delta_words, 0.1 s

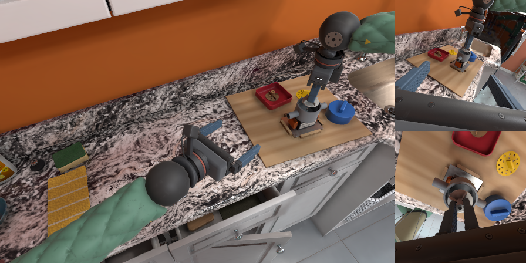R 324 530 553, 1 100 0, 54 -1 84, 13. L 65 472 362, 72 18 67, 69 -5 -72, 110. Camera 1584, -5 77 63, 100 6 0

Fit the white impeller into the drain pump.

R right 1 down 7 away 1 tipaway 0 close 13 L right 0
